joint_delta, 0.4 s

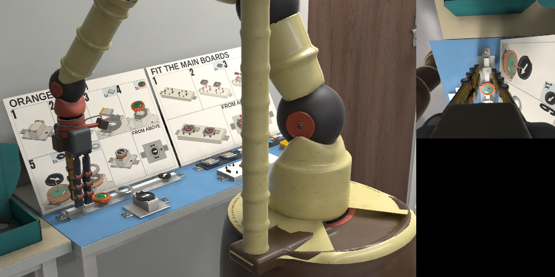R joints -26 24 31 89 0 37 -68, 557 253 48, 0 0 -100, 100 6 0, 30. Torso joints 250. Camera -753 829 721, 75 -56 -36, -60 -80 -2

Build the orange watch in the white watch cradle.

R502510502494500495497500
